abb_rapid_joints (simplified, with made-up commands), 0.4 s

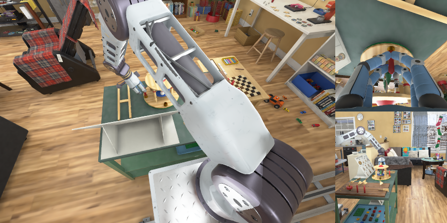R joints -27 60 82 -30 47 34, 832 204 96, 9 -36 -93, 97 26 -1, 0, tips 18 -6 146, 18 7 146, -18 13 146, -18 -13 146. Torso joints 504. Base. Camera 230 174 703, 55 -13 -82, -22 -98 0
MoveAbsJ [-27.0,60.1,81.9,-29.8,47.4,34.2], v10, fine, tool0;
g_MoveTo 0.0;
Set_thumb [18.4,-6.5,145.6];
Set_index [18.4,6.7,145.7];
Set_middle [-18.4,13.4,146.2];
Set_ring [-18.4,-13.2,146.2];
Set_torso [503.6];
Set_base [0.0,0.0,0.0];

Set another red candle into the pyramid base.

MoveAbsJ [-27.0,60.1,81.9,-29.7,47.3,34.2], v10, fine, tool0;
g_MoveTo 20.5;
Set_thumb [18.4,-18.5,146.9];
Set_index [18.4,17.5,146.6];
Set_middle [-18.4,19.1,146.6];
Set_ring [-18.4,-19.1,146.6];
Set_base [0.0,-0.1,0.0];
